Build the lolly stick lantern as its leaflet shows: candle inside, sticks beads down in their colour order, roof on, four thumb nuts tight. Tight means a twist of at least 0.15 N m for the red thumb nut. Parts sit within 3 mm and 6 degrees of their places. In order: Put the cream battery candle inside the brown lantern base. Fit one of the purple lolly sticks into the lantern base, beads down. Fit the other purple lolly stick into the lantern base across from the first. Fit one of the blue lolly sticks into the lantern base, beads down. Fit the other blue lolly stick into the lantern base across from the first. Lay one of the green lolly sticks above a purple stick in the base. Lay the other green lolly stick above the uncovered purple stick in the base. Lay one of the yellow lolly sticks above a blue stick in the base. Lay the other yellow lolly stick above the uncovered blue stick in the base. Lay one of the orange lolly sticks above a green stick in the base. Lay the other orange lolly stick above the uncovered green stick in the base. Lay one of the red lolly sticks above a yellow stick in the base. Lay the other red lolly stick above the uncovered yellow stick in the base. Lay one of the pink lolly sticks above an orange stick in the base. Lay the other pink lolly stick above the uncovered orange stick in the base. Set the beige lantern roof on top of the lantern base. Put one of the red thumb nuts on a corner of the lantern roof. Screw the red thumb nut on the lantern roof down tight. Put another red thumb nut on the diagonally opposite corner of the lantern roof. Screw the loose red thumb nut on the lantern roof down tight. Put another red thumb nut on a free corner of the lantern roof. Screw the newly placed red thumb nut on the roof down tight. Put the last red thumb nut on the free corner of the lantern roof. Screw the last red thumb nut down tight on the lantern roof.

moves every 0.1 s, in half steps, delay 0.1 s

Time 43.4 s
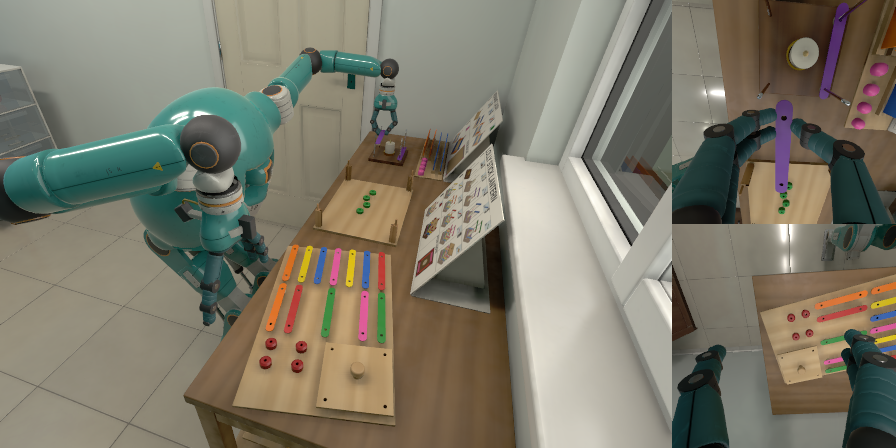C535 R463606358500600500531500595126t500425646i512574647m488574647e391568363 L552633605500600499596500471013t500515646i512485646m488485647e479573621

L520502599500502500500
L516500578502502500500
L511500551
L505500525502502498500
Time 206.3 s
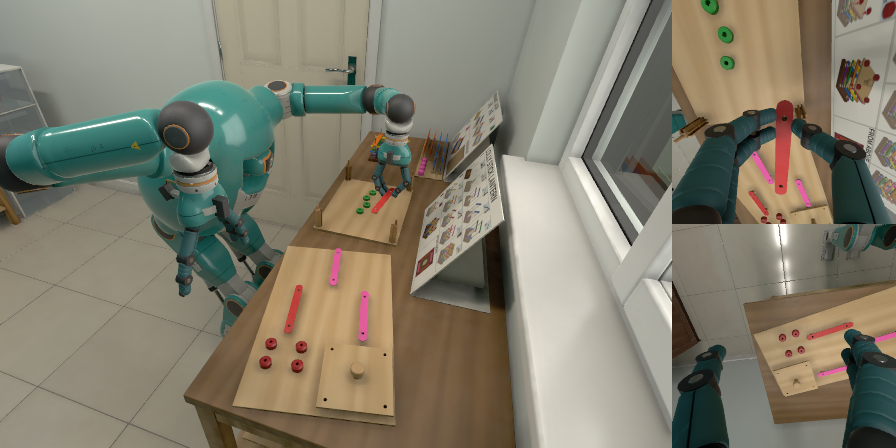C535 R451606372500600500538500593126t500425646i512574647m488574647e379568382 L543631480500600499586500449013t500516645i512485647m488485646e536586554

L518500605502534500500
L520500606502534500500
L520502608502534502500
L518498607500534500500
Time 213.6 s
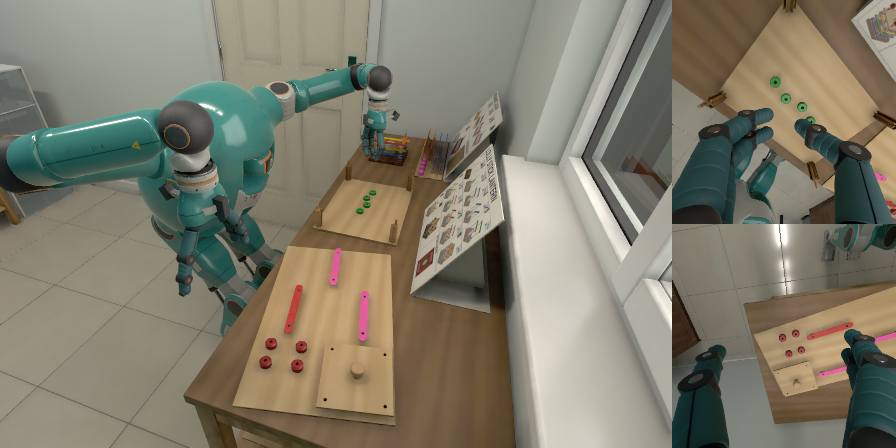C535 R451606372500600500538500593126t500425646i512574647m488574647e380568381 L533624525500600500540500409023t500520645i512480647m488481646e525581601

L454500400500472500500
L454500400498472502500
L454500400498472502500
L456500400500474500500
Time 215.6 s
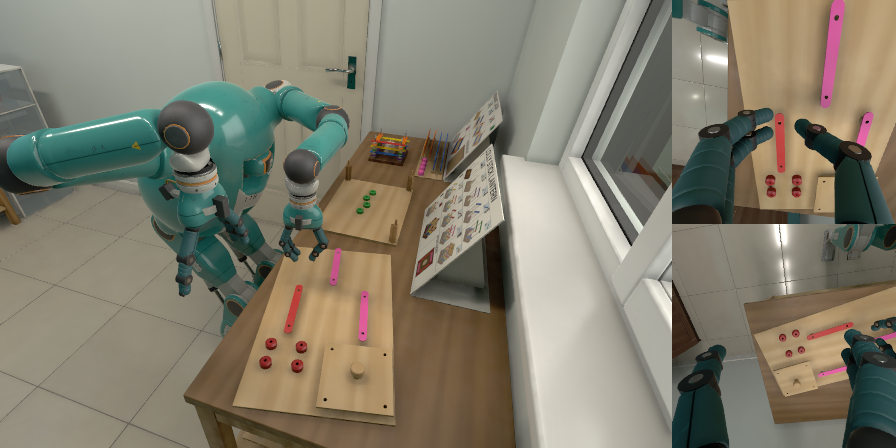C535 R451606372500600500538500593126t500425646i512574647m488574647e380568381 L485644421500600501598500483023t500520645i512480647m488481646e501587493

L491510474496494499500
hold
hold
hold
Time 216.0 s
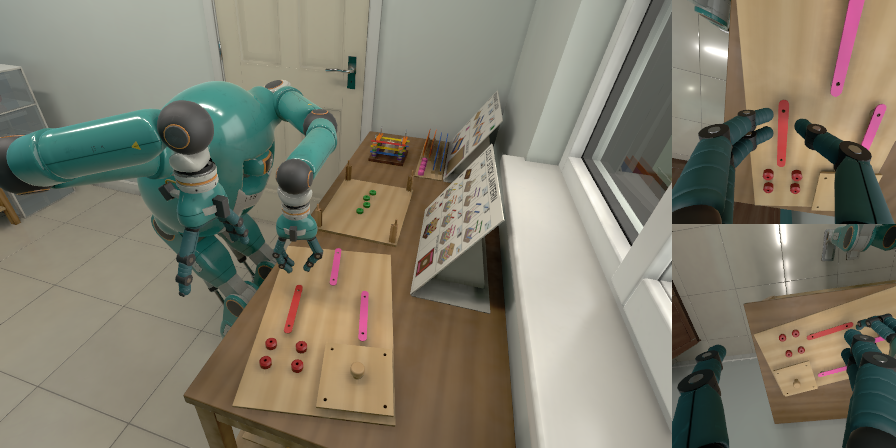C535 R451606372500600500538500593126t500425646i512574647m488574647e380568381 L482646414500600500599500489023t500520645i512480647m488481646e493589488

B500498500
B501492501
B502486502
B503484502
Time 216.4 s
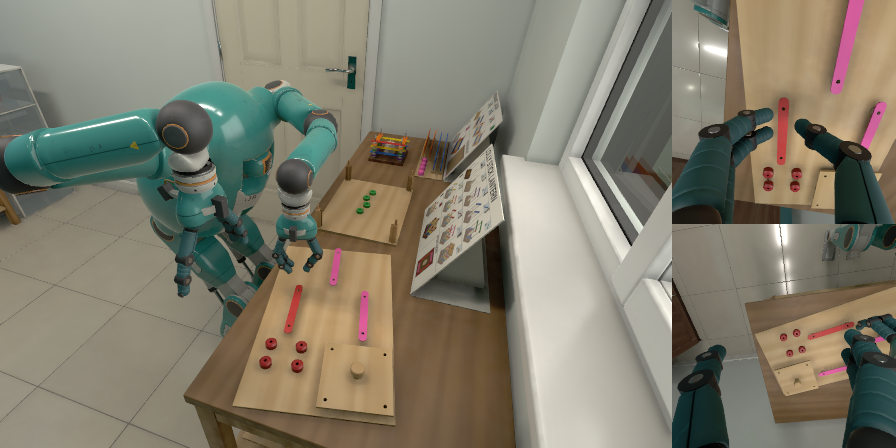C535 R451606370500600500538500593126t500425646i512574647m488574647e379568380 L482646412500600499599500489023t500520645i512480647m488481646e493589487

B502490501
hold
hold
hold
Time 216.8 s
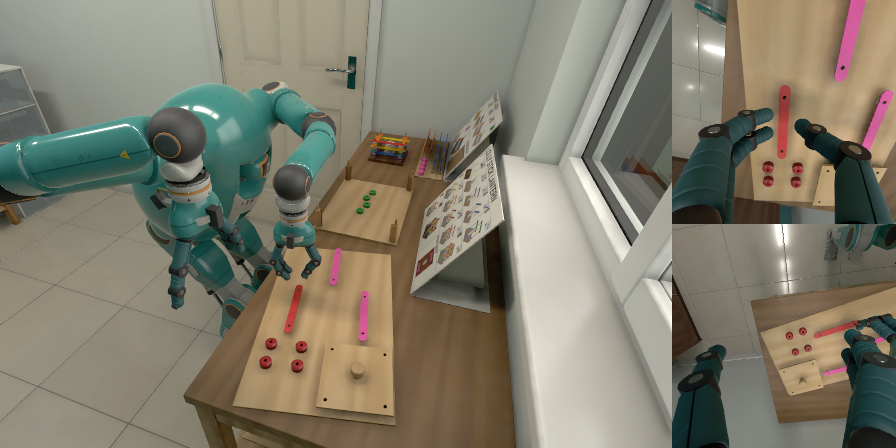C535 R450606366500600500537500593126t500425646i512574647m488574647e379568375 L482646409500600500599500489023t500520645i512480647m488481646e492589483

hold
hold
hold
L500502502
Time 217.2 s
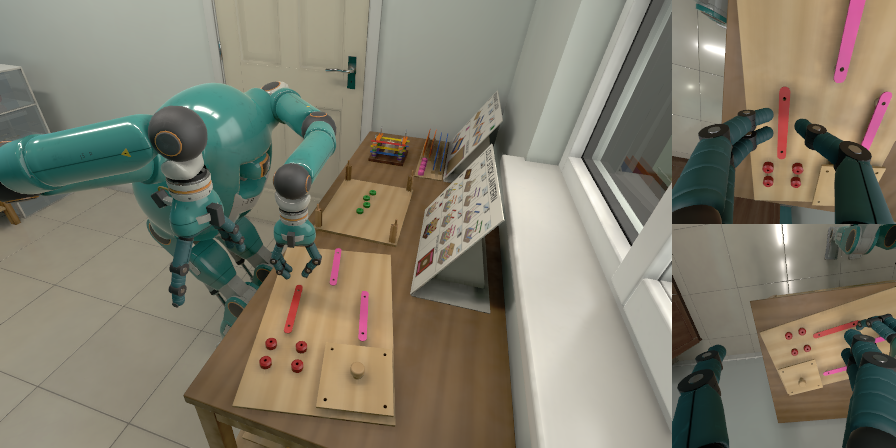C535 R450606367500600500537500593126t500425646i512574647m488574647e379568376 L482646409500600500599500489023t500520645i512480647m488481646e492589483

L500514500
L502528500
L502534500
L500532500
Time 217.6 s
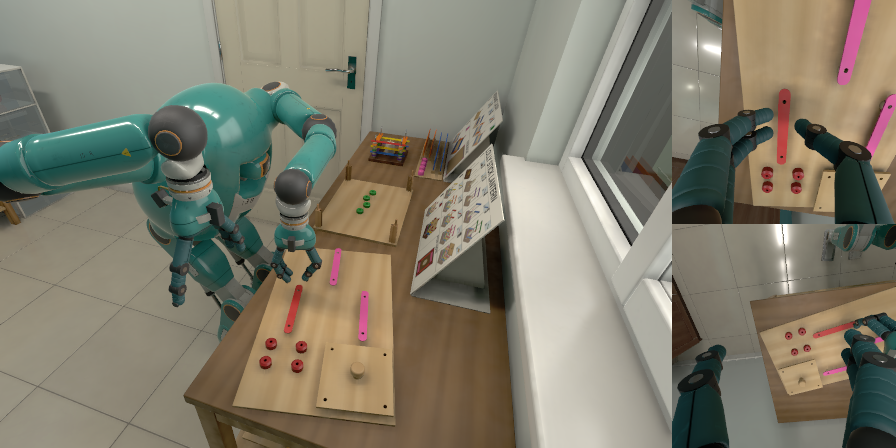C535 R450606367500600500537500593126t500425646i512574647m488574647e379568376 L482651409500600500599500489023t500520645i512480647m488481646e492590483

L500520500
hold
hold
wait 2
L500514500
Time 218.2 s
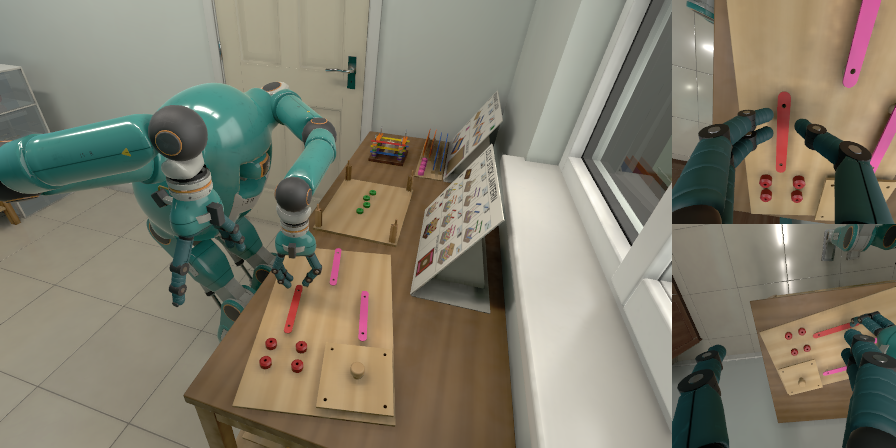C535 R450606367500600500537500593126t500425646i512574647m488574647e379568376 L482654409500600500599500489023t500520645i512480647m488481646e492593483

L500528500
L500538500
L500540498t500496500i500504500m500503500
L500530500i500505500m500504500
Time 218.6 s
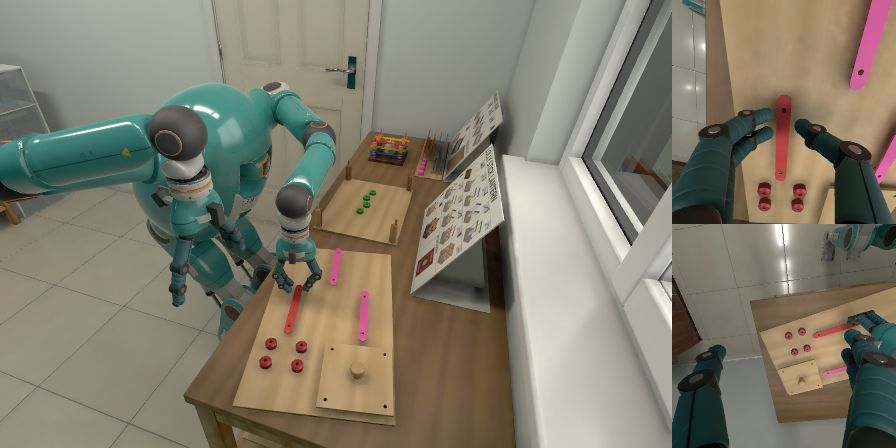C535 R450606367500600500537500593126t500425646i512574647m488574647e379568376 L482658409500600500599500489023t500520645i512480647m488481646e492596483

L500516500t500496500i500505500m500504500
Lt500496500i500505500m500504500
L500502500t500501500i500501500m500504500
Lt500498499i500502499m500501499
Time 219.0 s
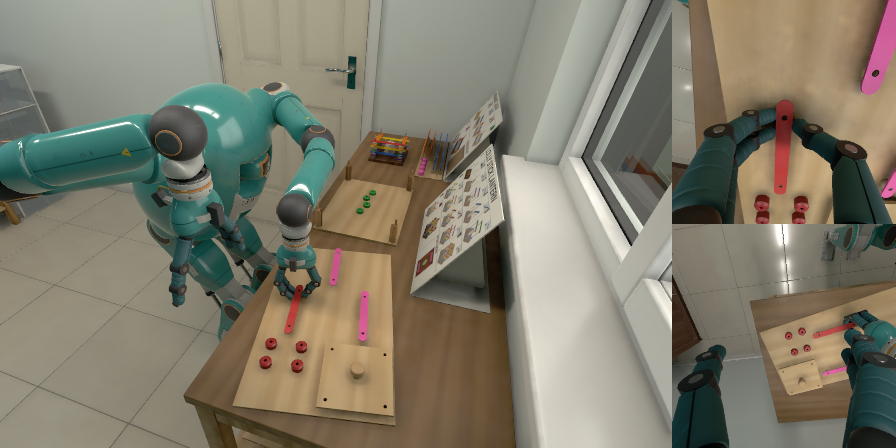C535 R450606367500600500537500593126t500425646i512574647m488574647e379568376 L482663409500600500599500489016t500517645i512484647m488484646e491598483

Lt500494498i500504498m500503499
Lt500490496i500507497m500505498
Lt500491497
L500496500m500506498
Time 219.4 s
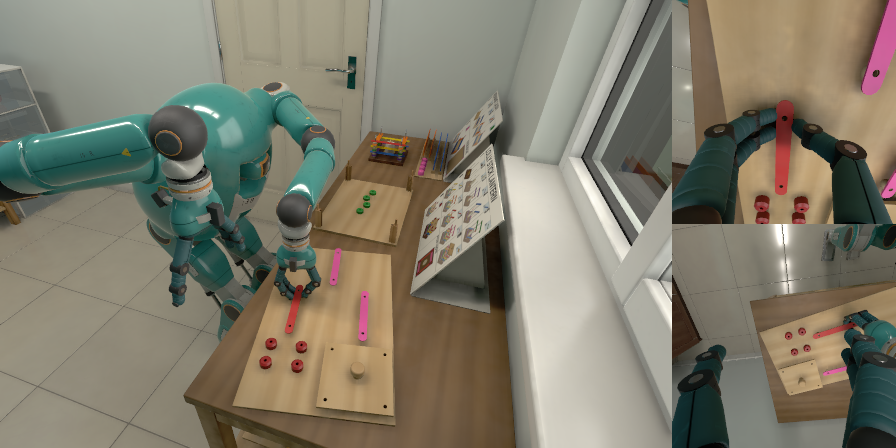C535 R450606367500600500537500593126t500425646i512574647m488574647e379568376 L482664409500600500599500489014t500516645i512485646m488485646e491598483

L500480500
L501460504
L510446524500496500500
L523440549500490500500
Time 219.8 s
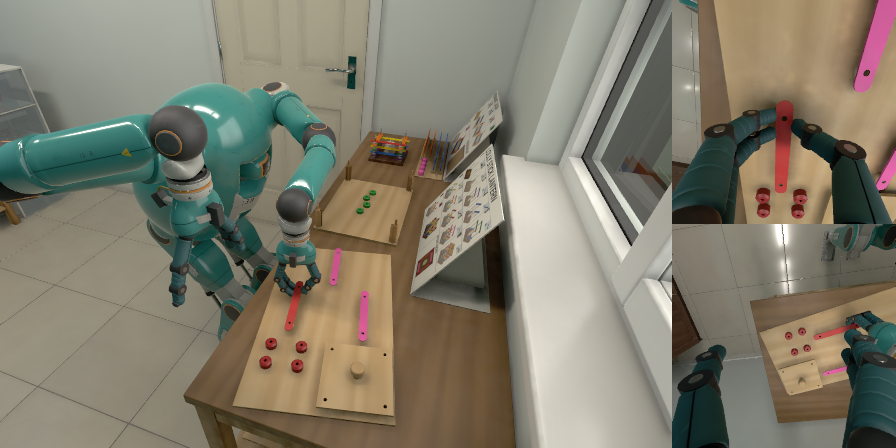C535 R450606367500600500537500593126t500425646i512574647m488574647e379568376 L482659409500600500599500489013t500516645i512485646m488485646e492596483

L535448572500486500500
L540460587502484500500
L543468594502484502500
L543468594502484502500
